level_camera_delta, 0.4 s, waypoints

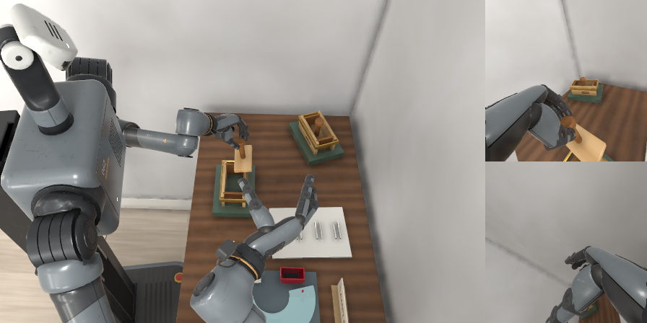R 62 581 386, -5 -3 100, 99 10 6, 96, tips 17 -13 122, 29 106 123, 6 107 125, -18 107 121. L -8 953 801, 37 93 -8, -50 13 -86, 21, tips 17 -28 123, 25 -66 124, 6 -66 124, -13 -42 57. Camera 2024, 0 80 60, 100 0 0

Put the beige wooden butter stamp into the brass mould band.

R500500500 L471513445497502498485t504468487i499515495m500517493r500500500
